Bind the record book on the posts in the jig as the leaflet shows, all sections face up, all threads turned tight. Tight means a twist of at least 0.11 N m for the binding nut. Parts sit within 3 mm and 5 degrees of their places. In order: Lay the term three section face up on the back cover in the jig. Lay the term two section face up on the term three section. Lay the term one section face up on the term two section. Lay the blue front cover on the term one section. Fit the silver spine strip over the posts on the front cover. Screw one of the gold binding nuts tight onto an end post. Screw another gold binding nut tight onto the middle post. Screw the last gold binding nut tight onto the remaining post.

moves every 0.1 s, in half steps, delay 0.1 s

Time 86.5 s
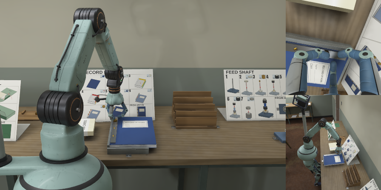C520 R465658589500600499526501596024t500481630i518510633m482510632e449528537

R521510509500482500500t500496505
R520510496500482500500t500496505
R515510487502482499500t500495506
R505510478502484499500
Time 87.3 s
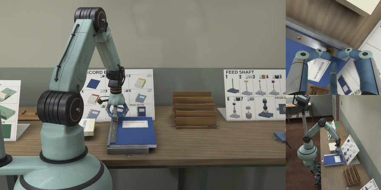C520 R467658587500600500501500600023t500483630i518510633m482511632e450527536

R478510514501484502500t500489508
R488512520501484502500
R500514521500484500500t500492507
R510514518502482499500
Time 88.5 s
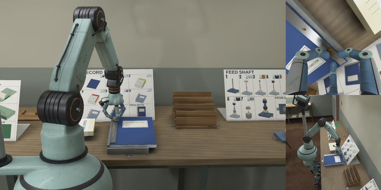C520 R465657587501600500465500594025t500481632i518510633m482511632e449526535

R476514512500482500500t500491507
R487514519501482502500
R498516520501484502500
R510516518501484502500t500496505
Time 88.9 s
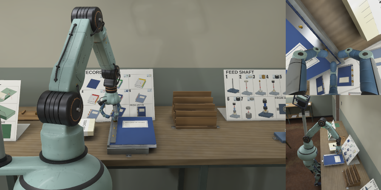C520 R462657589501600500454501589028t500476634i518510633m482511632e447527536

R519516510501484502500t500497505
R521516498501484502500t500498505
R515516484501482502500
R505514478501482502500
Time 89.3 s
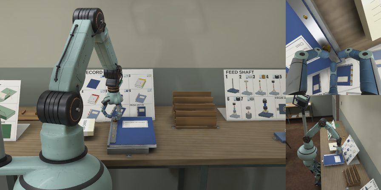C520 R465657589501600499444501583025t500481632i518510633m482511632e448528537

R495514475501484502500
R483514477501484502500
R474514485501482502500t500491506
R472514498500484503500t500491506
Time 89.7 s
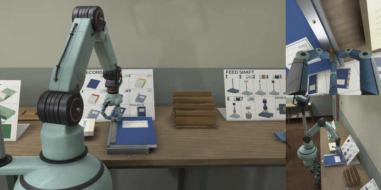C520 R463657586501600500434501575024t500481632i518510633m482511632e448526535

R477514509500484503500t500491506
R489514518501484502500t500493505
R500516521501484502500
R511516517501482502500t500497504
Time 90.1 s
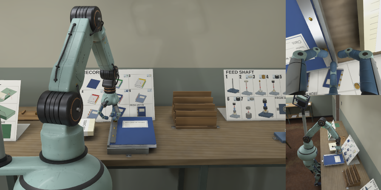C520 R460657587501600500425501566028t500476633i518510633m482511632e446526536

R519514507501482502500t500498504
R520514496501482502500
R515514484500484503500t500496505
R506512476500484503500
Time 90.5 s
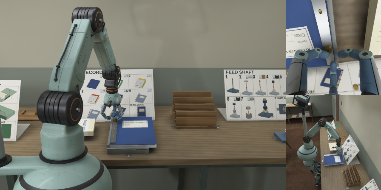C520 R463658588501600500417501556025t500481631i518510633m482511632e447527536

R495512473501482502500
R483512477501482502500
R476512484500484503500t500493506
R475512498498484501500
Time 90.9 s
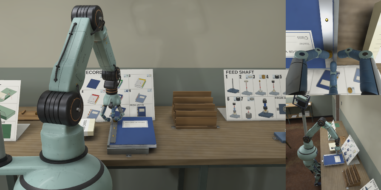C520 R462658584501600501411501545026t500480631i518510633m482511632e447525534

R479512510498484501500t500494505
R489514518500484503500
R501514520500482503500
R513514515501482502500t500497505
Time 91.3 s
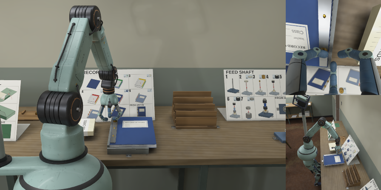C520 R459657586501600500406501535027t500477632i518510633m482511632e446525535

R522514507501482502500t500497505
R522512495500484503500
R517512483500484503500t500495505
R508512475500482503500
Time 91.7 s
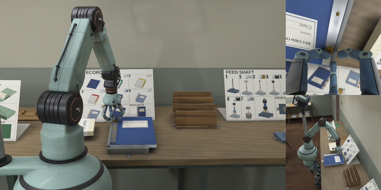C520 R463658587501600500403501523024t500481631i518510633m482511632e447526536

R497512471500482503500t500493505
R483512477498484501500t500493506
R476512487498484501500t500493506
R475512498500484503500
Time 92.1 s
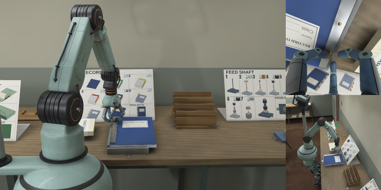C520 R461658582501600500401501510026t500479632i518510633m482511632e447524534

R481514508500484503500
R490514516498482501500
R501514520498482501500t500497504
R513514515500484503500t500497504
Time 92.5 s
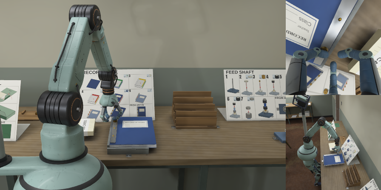C520 R459658584502600500400502498027t500478632i518510633m482511632e445525534

R521512506500484503500
R523512493500482503500
R519512482500482503500
R508510472498484501500
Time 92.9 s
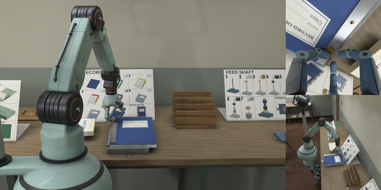C520 R462658585501600501401501485025t500481631i518510633m482511632e447525535

R497510471498484501500t500493506
R486512478498482501500
R479512484498484501500
R484512490497490503500
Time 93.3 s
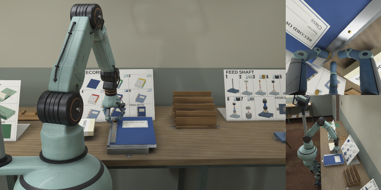C520 R462658580501600501404502473027t500478632i518510633m482511632e447524533

Rt500497505
hold
R497514497500500503500t500499504
hold
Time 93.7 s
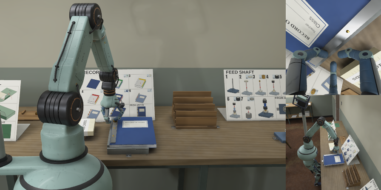C520 R461658580501600501404501470027t500477632i518510633m482511632e446523532

Rt500499504
Rt500500504
hold
hold
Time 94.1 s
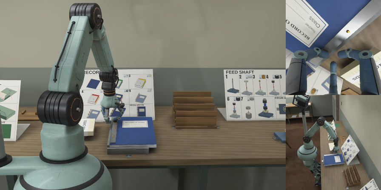C520 R460658580501600501404501471026t500478632i518510633m482511632e446523532

R490512503497494503500t500499504
R485512510497486503500
R491514518498482501500
R503512519498482501500
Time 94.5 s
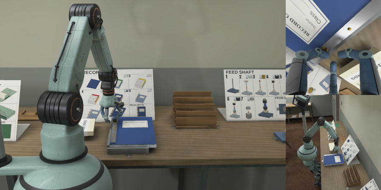C520 R459658581501600501407501465025t500481632i518510633m482511632e446524533

R514512514500484503500
R524510506500484503500t500494505
R526510494498482501500t500491506
R521510482498482501500t500489506
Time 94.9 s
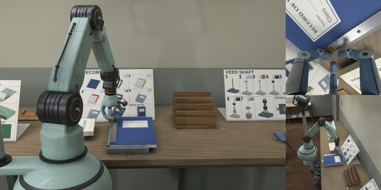C520 R462658583501600501412501453022t500485630i518510633m482511632e447525534

R509510474498484501500t500489507
R499510472498484501500t500489507
R489512478498484501500
R481512484498484501500t500493506
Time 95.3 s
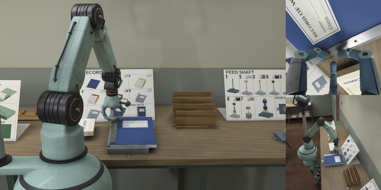C520 R463658579501600501418501442027t500478632i518510633m482511632e448523532

R484506490
R493500498t500499504
R514500520t500500503
R531504537t500502501
